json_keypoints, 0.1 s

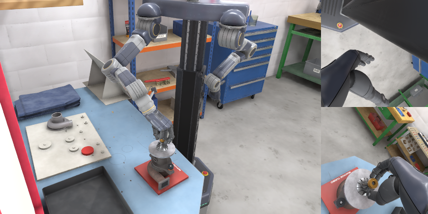R 530 21 202, -1 -1 -100, 13 99 -1, 27, tips 15 25 124, 23 67 125, 6 67 125, -10 40 64, -21 40 58. L -147 185 150, -91 39 -14, -2 29 96, 96, tips 15 12 123, 21 -106 124, 4 -106 125, -13 -107 122, -28 -104 102. Base. Camera 1377 268 869, -83 -25 -50, -31 95 3
{"right": {"points": [530.4, 21.9, 322.4, 526.8, -2.5, 202.7, 532.7, 43.9, 202.2], "thumb": [14.9, 25.5, 123.9], "index": [23.3, 67.2, 125.1], "middle": [6.3, 67.2, 124.6], "ring": [-9.9, 40.4, 63.7], "little": [-21.4, 39.6, 57.5]}, "left": {"points": [-37.6, 137.9, 166.1, -148.1, 201.4, 205.1, -145.5, 168.1, 94.0], "thumb": [15.1, 12.0, 123.1], "index": [21.1, -105.7, 124.2], "middle": [4.0, -106.2, 125.3], "ring": [-12.5, -106.9, 121.5], "little": [-28.1, -104.4, 102.2]}, "base": [0.0, 0.0, 0.000]}

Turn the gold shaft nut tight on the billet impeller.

{"right": {"points": [530.3, 21.5, 322.7, 537.0, -1.0, 202.7, 523.2, 43.4, 202.6], "thumb": [15.1, 25.4, 123.9], "index": [23.3, 67.2, 125.0], "middle": [6.3, 67.3, 124.6], "ring": [-9.9, 39.9, 65.1], "little": [-21.4, 39.6, 59.5]}, "left": {"points": [-37.5, 138.1, 166.1, -148.0, 201.6, 205.0, -145.4, 168.2, 94.0]}, "base": [0.1, 0.0, 0.000]}
